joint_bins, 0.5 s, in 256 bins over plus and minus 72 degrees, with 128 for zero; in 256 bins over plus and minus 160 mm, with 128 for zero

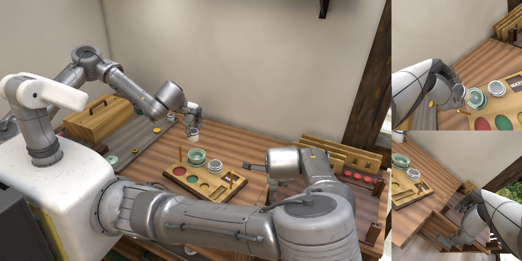R joints 42 122 -56 122 -82 31 -162, 446 -442 176, 0 0 -100, 100 9 0, 70, tips 12 8 134, 25 94 136, 6 94 135, -11 94 131. L joints 101 34 -87 118 61 -84 109, 589 -75 195, 2 0 -100, -100 1 -2, 37, tips 14 -22 134, 25 -74 135, 6 -76 136, -11 -47 60. Torso joints 643. Base. Camera -247 -572 866, 71 41 -57, 49 -87 -2

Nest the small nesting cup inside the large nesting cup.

128 128 128 128 127 128 129 172 128 128 128 128 128 128 128 128 128 128 128 128 127 101 124 102 127 126 137 54 127 128 128 128 128 128 128 128 128 128 128 128 128 128 128 128
